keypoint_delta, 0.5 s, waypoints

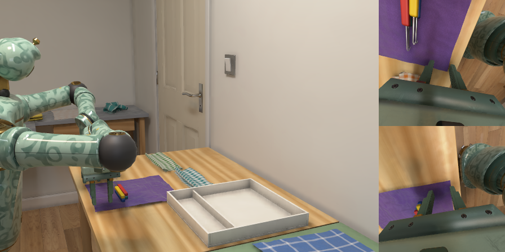R -276 487 1172, 0 100 0, -92 0 -40, 39. L -355 487 1365, -1 100 0, -92 -1 -39, 38. Base. Camera 521, 0 21 98, 100 1 0

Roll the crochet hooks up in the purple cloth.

R500507500500499501500499501 L500507500500500501500500501 B500500500
